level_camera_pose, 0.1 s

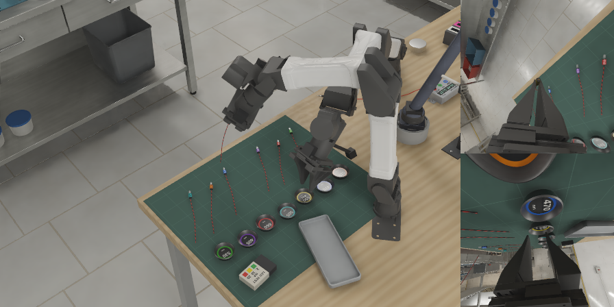R 123 1152 1060, -50 78 -38, 62 2 -78, 30. L -56 1024 1223, -46 83 31, 80 55 -26, 7. Camera 1187, -5 69 72, 100 7 0
R531788515450578462562502422030 L486756556454583531580555474007

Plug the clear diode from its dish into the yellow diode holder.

R531789514449577461562501422015 L486756556454583531580555474004
